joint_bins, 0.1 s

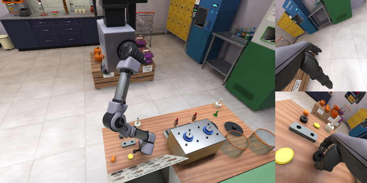R joints -41 37 88 88 -51 -113, 64 -388 25, 0 0 -100, 22 97 0, 44, tips 15 17 124, 23 76 125, 5 77 125, -11 40 66, -27 37 60. L joints -21 7 133 -14 -81 33, 340 340 293, 0 0 -100, -87 -50 0, 96, tips 15 12 123, 26 -105 124, 5 -106 125, -16 -106 122, -40 -102 103. Torso joints 607. Base. Camera -174 -871 1038, 28 72 -64, 94 -34 3

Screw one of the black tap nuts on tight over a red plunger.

129 127 126 128 127 127 101 128 129 128 128 127 128 128 127 128 128 128 128 128 128 128 128 128 128 128 128 128 255 128 128 128 128 128 128 128 128 128 128 128 128 128 128 128 128 128 128 128
